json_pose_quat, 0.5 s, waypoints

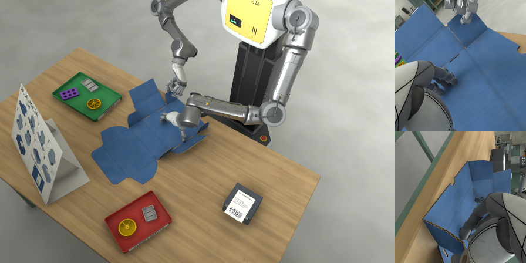R 440 -173 859, 66 -23 -72, 24 97 -9, 12, tips 16 30 122, 18 71 124, 7 47 80, -11 43 72. L 563 -26 808, 7 -3 -100, 16 99 -2, 104, tips 7 24 126, 24 -124 129, 7 -129 128, -11 -120 127. Base. Camera 1223 614 2052, -47 -36 -81, -65 76 4
{"right": {"position": [0.440, -0.173, 0.859], "rotation": [0.368, 0.095, 0.921, -0.085], "gripper": 0.012, "thumb": [0.016, 0.030, 0.122], "index": [0.018, 0.071, 0.124], "middle": [0.007, 0.047, 0.080], "ring": [-0.011, 0.043, 0.072]}, "left": {"position": [0.563, -0.026, 0.808], "rotation": [0.037, 0.079, 0.996, -0.013], "gripper": 0.104, "thumb": [0.007, 0.024, 0.126], "index": [0.024, -0.124, 0.129], "middle": [0.007, -0.129, 0.128], "ring": [-0.011, -0.120, 0.127]}, "base": [0.000, 0.000, 0.000]}

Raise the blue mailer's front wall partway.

{"right": {"position": [0.441, -0.173, 0.859], "rotation": [0.369, 0.088, 0.922, -0.083], "gripper": 0.001, "thumb": [0.018, 0.039, 0.122], "index": [0.019, 0.061, 0.124], "ring": [-0.011, 0.043, 0.071]}, "left": {"position": [0.562, -0.024, 0.800], "rotation": [0.035, 0.075, 0.997, -0.002], "gripper": 0.093, "thumb": [0.006, 0.000, 0.133], "index": [0.025, -0.104, 0.135], "middle": [0.007, -0.113, 0.132], "ring": [-0.011, -0.119, 0.127]}}
